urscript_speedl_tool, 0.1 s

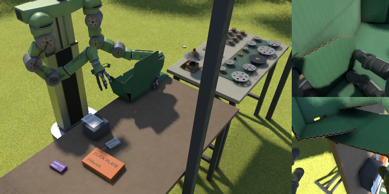R -257 1134 1518, 43 67 -60, 36 -74 -57, 123, tips 18 -69 147, 18 70 146, -18 69 146, -18 -69 146. L 41 1192 1613, -27 39 -88, -94 10 34, 37, tips 19 27 146, 18 -26 147, -18 -25 147, -18 18 143. Base. Camera 2002, 1 63 78, 100 -1 0

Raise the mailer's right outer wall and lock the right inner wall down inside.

speedl(in_tool([0.053, -0.008, -0.029, 0.03, -0.26, 0.59]), a=5) # right
rq_move(4) # right
set_thumb([0.000, 0.000, 0.000]) # right
set_index([0.000, -0.009, -0.007]) # right
set_middle([0.000, 0.000, 0.000]) # right
set_ring([0.000, 0.000, 0.000]) # right
speedl(in_tool([0.000, 0.000, 0.000, 0.00, 0.00, 0.00]), a=5) # left
rq_move(186) # left
set_thumb([0.000, 0.000, 0.000]) # left
set_index([0.000, 0.000, 0.000]) # left
set_middle([0.000, 0.000, 0.000]) # left
set_ring([0.000, 0.000, 0.000]) # left
set_base([0.000, 0.000, 0.00])
